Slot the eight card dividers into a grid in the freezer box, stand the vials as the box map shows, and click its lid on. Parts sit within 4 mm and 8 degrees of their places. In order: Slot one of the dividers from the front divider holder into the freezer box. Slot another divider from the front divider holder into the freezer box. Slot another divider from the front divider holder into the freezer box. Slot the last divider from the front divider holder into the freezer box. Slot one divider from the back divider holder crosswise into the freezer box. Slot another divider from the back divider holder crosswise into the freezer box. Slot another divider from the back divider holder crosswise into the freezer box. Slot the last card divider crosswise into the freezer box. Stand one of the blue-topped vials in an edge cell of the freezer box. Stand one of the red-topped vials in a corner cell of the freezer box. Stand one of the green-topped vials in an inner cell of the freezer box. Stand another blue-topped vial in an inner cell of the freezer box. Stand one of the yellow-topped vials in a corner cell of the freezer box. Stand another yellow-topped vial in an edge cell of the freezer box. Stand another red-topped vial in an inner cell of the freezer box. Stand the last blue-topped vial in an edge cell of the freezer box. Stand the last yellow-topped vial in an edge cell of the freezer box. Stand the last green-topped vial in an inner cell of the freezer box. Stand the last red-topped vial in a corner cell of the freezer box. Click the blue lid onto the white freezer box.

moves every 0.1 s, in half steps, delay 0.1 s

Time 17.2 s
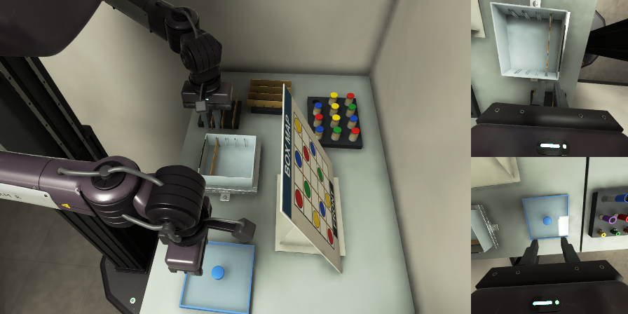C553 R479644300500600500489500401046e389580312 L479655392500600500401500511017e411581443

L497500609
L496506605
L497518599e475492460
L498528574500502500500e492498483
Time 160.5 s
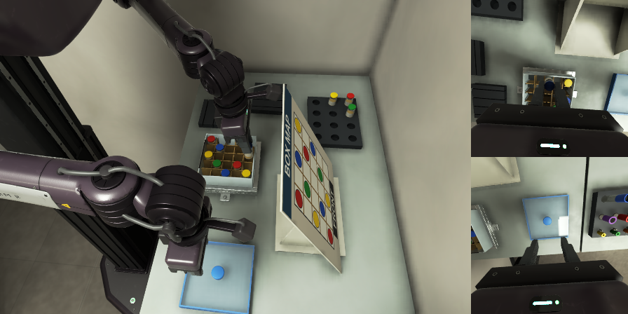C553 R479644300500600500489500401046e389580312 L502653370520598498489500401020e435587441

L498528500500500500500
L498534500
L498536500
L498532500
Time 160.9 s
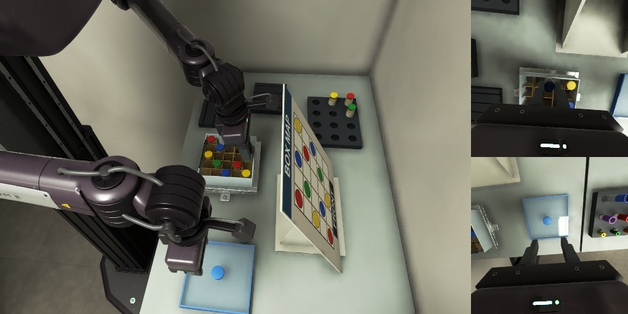C553 R479644300500600500489500401046e389580312 L501660370520598497489500401020e435587440

L498518500
hold
hold
L498500500500500500510
L500500500500500500506
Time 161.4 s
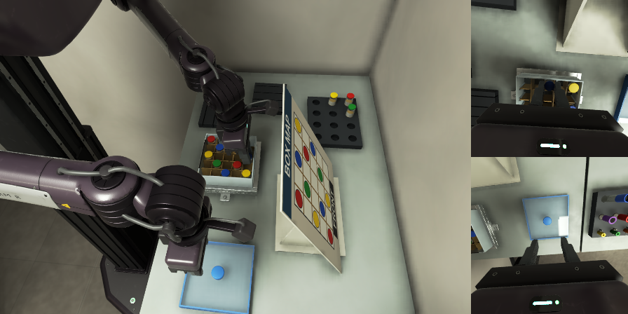C553 R479644300500600500489500401046e389580312 L501663370520598497489500401020e435587439

hold
hold
hold
hold
L498496502
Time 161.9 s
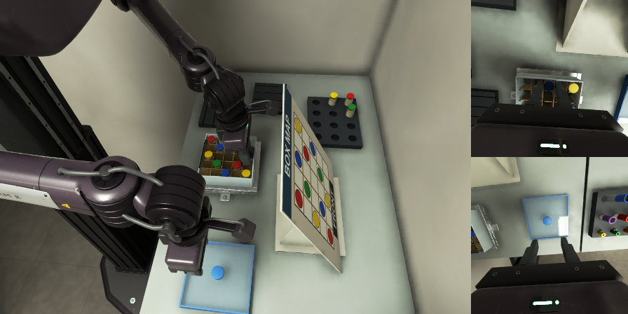C553 R479644300500600500489500401046e389580312 L502663369520598497489500401026e435588439

L499476504
L505458511500498500500
L525462538500486500500
L543478566500472500500
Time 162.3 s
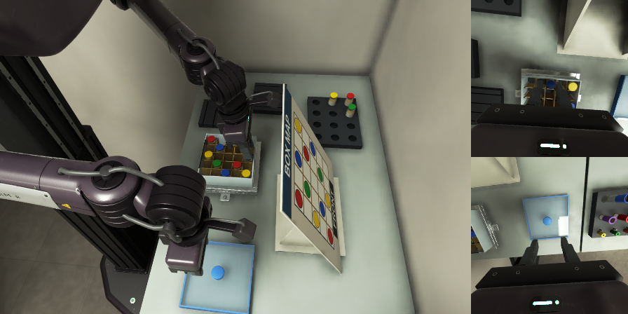C553 R479644300500600500489500401046e389580312 L503658372520598498491500400026e434587440

L555490582500466500500
L559496590500462500507
L564500588500462500500
L568500585502462500500
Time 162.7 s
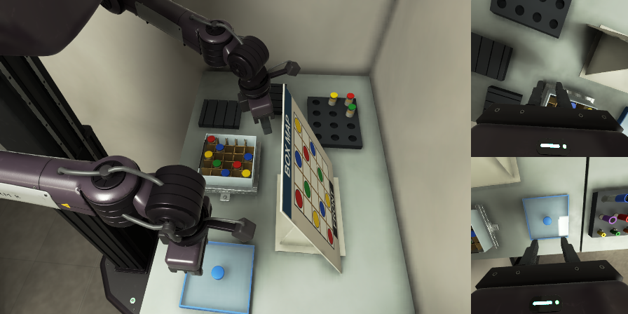C553 R479644300500600500489500401046e389580312 L516656390519598503517499402026e429587437

L574498578502462500500
L577498571500464500500
L582498566500464500500
L587500561502462500500
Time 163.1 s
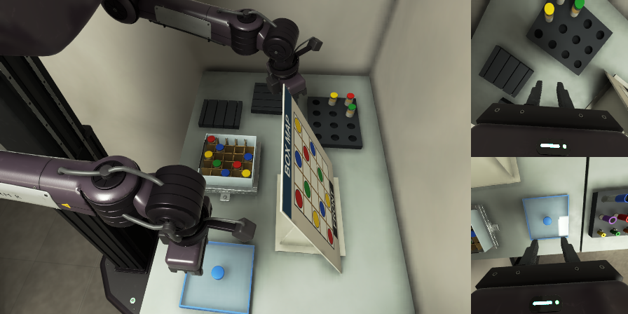C553 R479644300500600500489500401046e389580312 L532656407517598508544500410033e436589430

L592498554502462498500
L595498549500464498500
L594500545500464500500
L585504541502466500500
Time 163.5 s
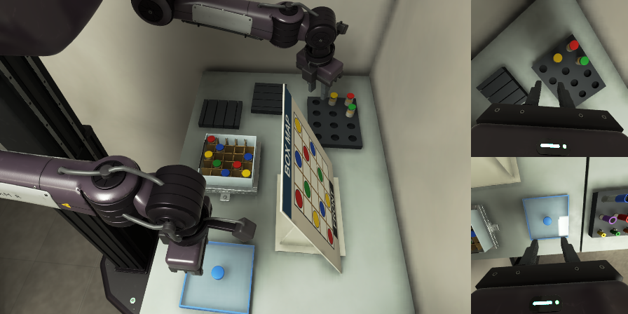C553 R479644300500600500489500401046e389580312 L553656419514598513568500427033e454589425

L555516529502478500500
L523526513500492498500
L505518503500498498500
hold
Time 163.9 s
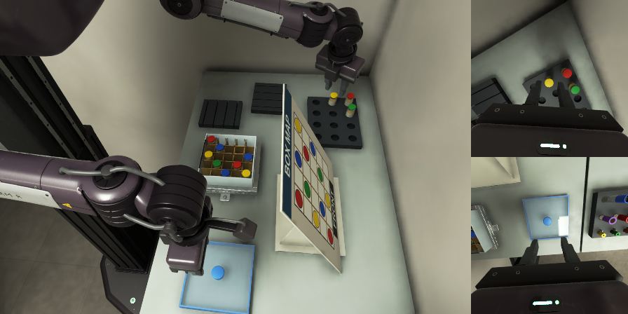C553 R479644300500600500489500401046e389580312 L564661424512598515578500437033e470584422

hold
hold
hold
L498498500
